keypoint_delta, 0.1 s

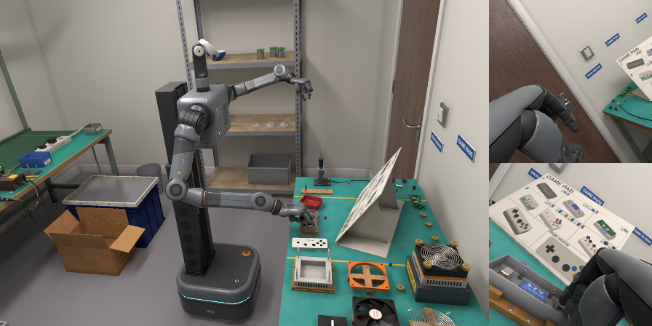R 192 870 1191, 51 86 -5, 84 -51 -19, 0, tips 23 43 81, 23 47 124, 6 44 75, -13 40 67. L 309 554 1937, 31 90 -30, -78 42 47, 7, tips 16 -29 124, 25 -63 125, 6 -44 75, -13 -40 67. Base. Camera 910, -3 44 90, 100 8 0

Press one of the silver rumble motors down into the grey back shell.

R501516499500500501500500501t501500500i500500500m500500500r500499501 L501501499496502503503498499t500500500i500501500m500500500r500500500 B500500500
